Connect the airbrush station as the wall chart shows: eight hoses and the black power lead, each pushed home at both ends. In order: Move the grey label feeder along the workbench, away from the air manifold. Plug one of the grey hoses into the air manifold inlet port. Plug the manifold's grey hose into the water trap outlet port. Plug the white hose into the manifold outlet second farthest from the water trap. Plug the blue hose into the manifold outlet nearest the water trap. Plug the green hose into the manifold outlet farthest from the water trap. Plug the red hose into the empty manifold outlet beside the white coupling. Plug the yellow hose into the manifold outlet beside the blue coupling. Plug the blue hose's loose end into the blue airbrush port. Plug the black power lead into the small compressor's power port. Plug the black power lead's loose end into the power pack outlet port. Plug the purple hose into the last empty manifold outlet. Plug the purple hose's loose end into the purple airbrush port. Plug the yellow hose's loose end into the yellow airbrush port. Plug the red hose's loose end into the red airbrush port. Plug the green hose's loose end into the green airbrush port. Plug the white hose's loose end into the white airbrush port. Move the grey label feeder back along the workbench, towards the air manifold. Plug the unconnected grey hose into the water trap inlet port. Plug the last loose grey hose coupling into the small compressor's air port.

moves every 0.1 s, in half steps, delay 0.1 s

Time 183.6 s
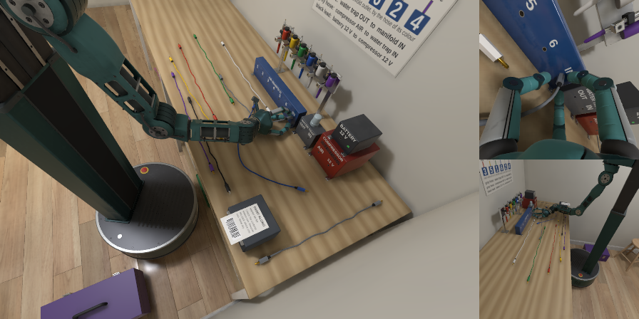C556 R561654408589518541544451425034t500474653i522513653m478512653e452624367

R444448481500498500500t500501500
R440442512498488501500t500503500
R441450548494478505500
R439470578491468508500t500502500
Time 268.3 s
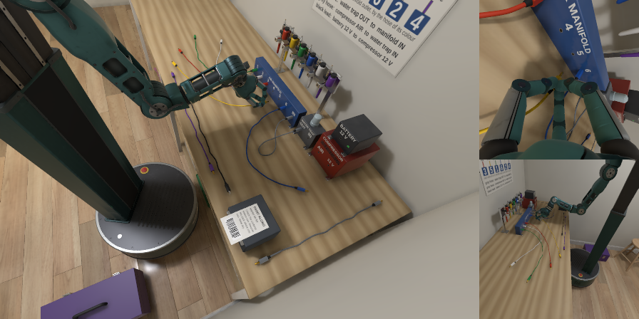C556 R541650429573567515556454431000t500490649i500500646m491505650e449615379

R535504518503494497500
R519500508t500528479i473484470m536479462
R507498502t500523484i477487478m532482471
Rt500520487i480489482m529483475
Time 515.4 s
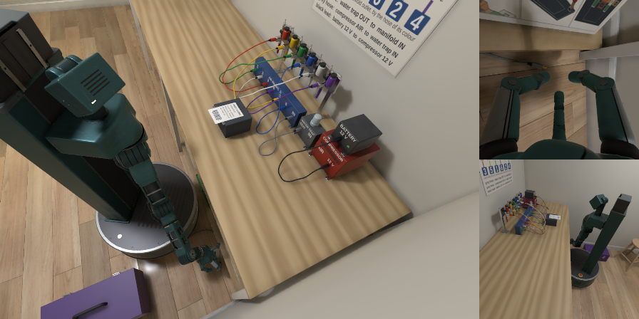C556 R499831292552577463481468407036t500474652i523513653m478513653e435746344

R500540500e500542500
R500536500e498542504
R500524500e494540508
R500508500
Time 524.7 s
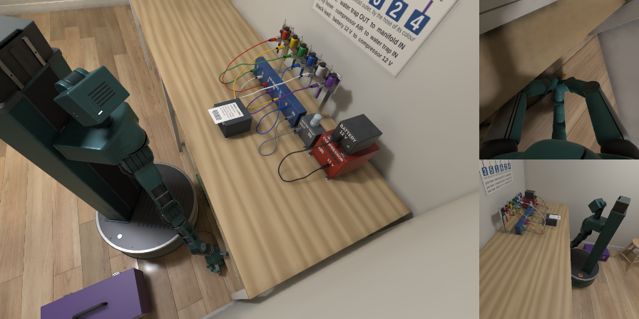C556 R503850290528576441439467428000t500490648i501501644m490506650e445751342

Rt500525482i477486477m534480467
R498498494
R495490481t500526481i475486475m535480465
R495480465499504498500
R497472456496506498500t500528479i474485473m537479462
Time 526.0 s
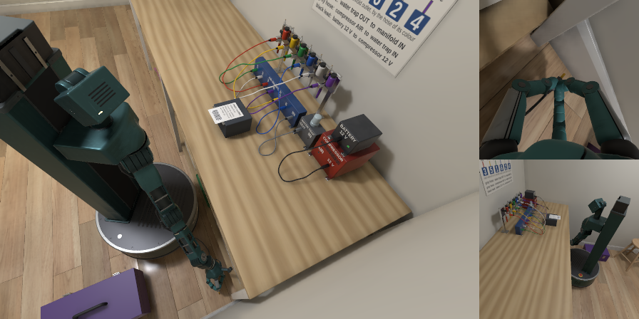C556 R505835266523568431429463440000t500490649i501500644m490506650e446748335

R504484476496506498500
R503492487
hold
hold
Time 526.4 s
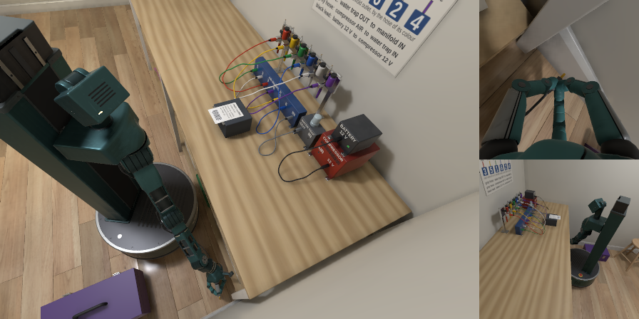C556 R506833261522566428426463443000t500490649i501500644m490506650e447747333

R500500503
hold
hold
hold
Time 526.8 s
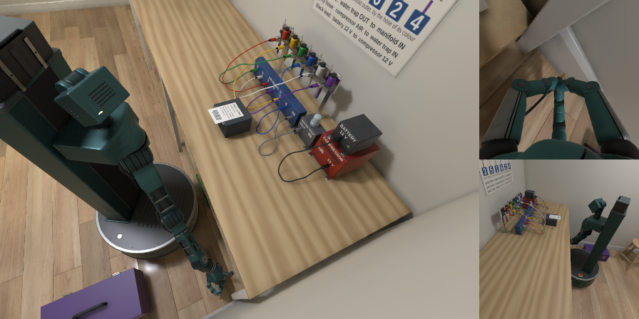C556 R506833262522566428426463443000t500490649i501500644m490506650e447747333

R500508500e500508500
R500522500e500522500
R500540500e503534495
R502550499e508534488
R500552500e510534487
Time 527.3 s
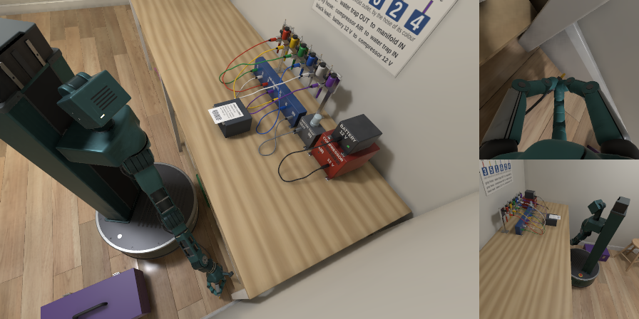C556 R506837262522566428427463443000t500490649i501500644m490506650e448751333

R500546500e506536492
R499538498e497544503
R499524498e487552516
R500510500e489532514
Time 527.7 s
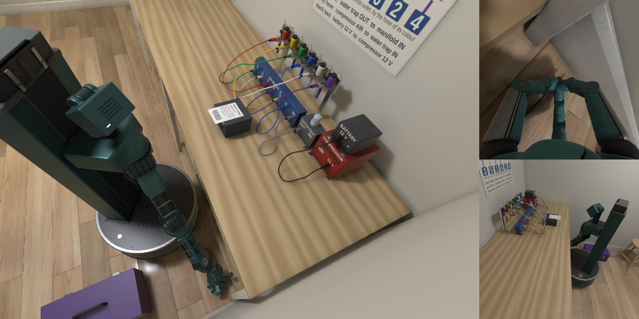C556 R506847261522566428427463443000t500490649i501500644m490506650e449759331

hold
hold
hold
hold
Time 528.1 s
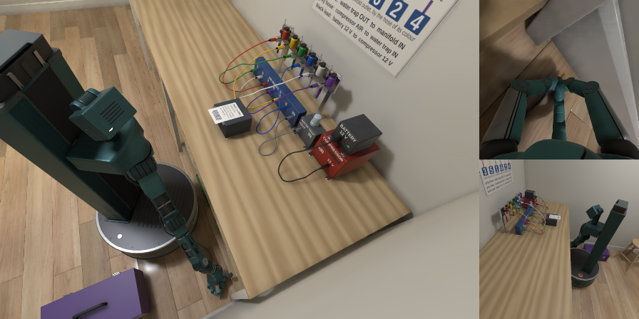C556 R506848261522566428426463443000t500490649i501500644m490506650e447763333

R500504500
R500506500t500516491i486492489m522487484
Rt500506497i495497496m508495495
R500502500t500499500i501500500m499500500
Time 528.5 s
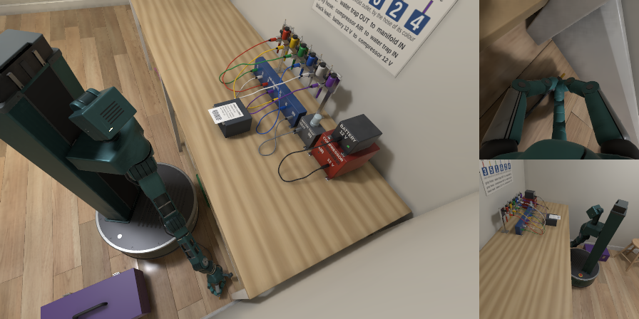C556 R506849261522566428427463443000t500490649i501500645m490506650e448762332

Rt500499500m499501500
Ri501501500
Ri503502501m499501500
hold
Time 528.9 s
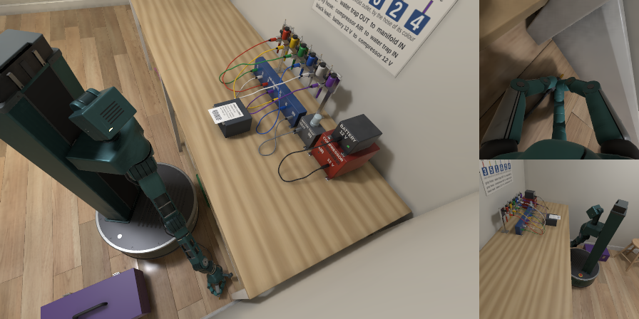C556 R506849261522566428426463443003t500487650i503501645m488507651e448762332

R497502500
R496504501
R497504500
R497504500t500501500
hold
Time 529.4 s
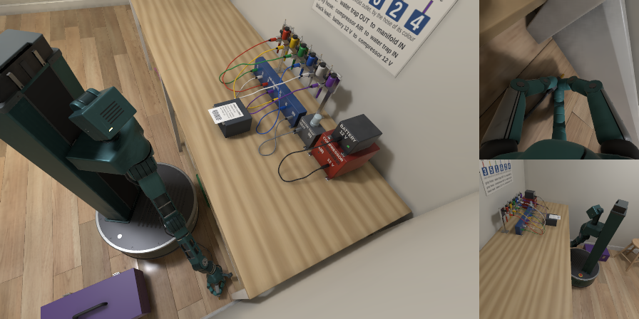C556 R505849261522566428426463443005t500488649i505503646m488507651e448762332

hold
Rt500494503i508505507m496502502
Ri506504507
R498504501i504502505
Rt500498501i502501501m499500501
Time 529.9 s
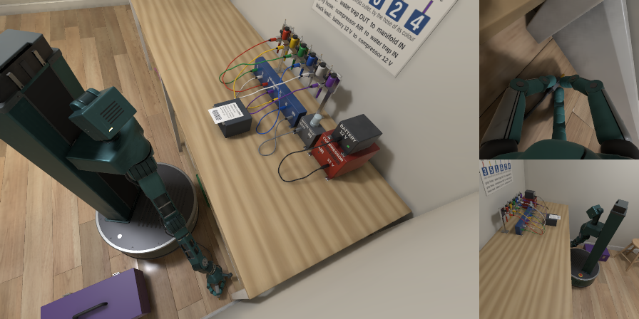C556 R505850261522566428426463443012t500485651i510506651m486508651e448761331

Rt500512494i483490488m517490490
Rt500526484i468482471m533481473
Rt500533475i463479459m539478460
R498502501t500530477i471483469m537479462
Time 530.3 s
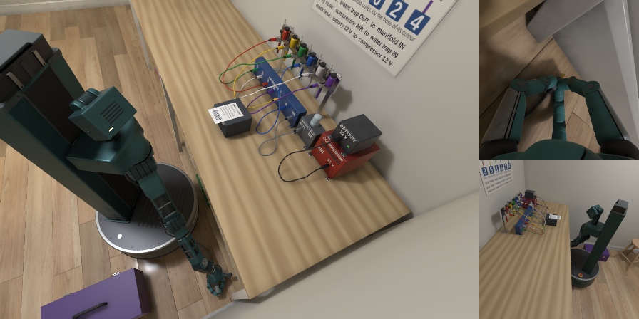C556 R505850261522566428426463444000t500489649i502501646m490506650e449761331

R498502501501498502500i471483469
Rm537479461
hold
hold
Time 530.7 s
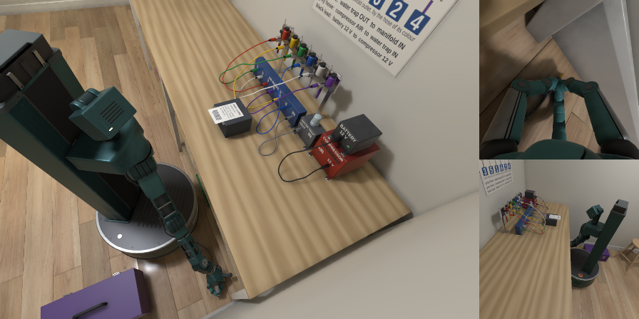C556 R505849261522566428427462443000t500490648i500500645m490506650e448761331

hold
hold
hold
R500498503e500496500
R500490503e500486500
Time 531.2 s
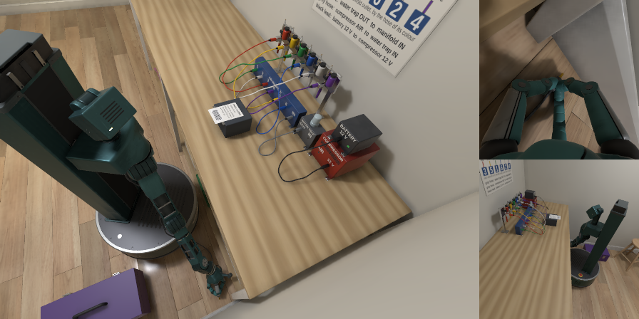C556 R505849261522566428427462443000t500490648i500500645m491505650e448761331

R500474500t500528479i472484470m536479462e502472499
R502458499t500524484i477487478m532482471e498464501
R500448500t500519488i481489484m527484477e492464512
R500446500e490466513
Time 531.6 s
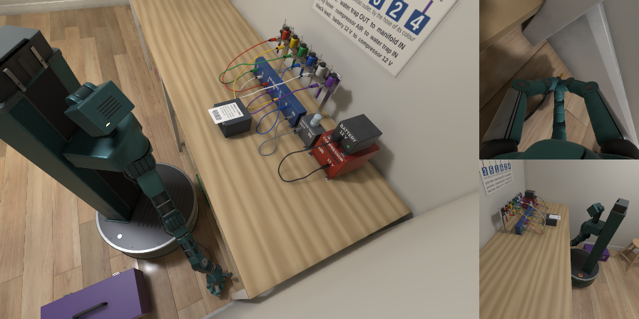C556 R505843261522567429427462443000t500490649i500500645m490506650e448757331

R500452500e495462507
R500458500t500521487i480489483m528484476e498458501
R500458500e498458501
R500456500e498460501
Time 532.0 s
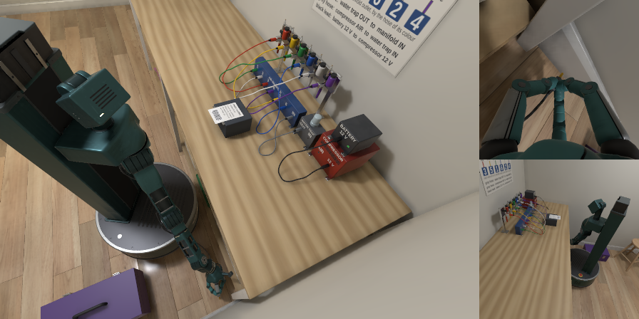C556 R505833261522567429427462443000t500490649i500500645m490506650e447749333

R500456500e500460503
R500460500e502458499
R500460500e502456499
R500458500e500458500
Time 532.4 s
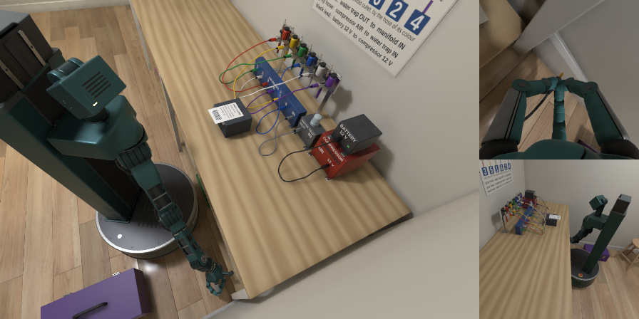C556 R505824261522567429427462443000t500490649i500500645m490506650e447740333

R500458500e502456499
R500458500e502456499
R500458500e502456499
R500460500e503456497
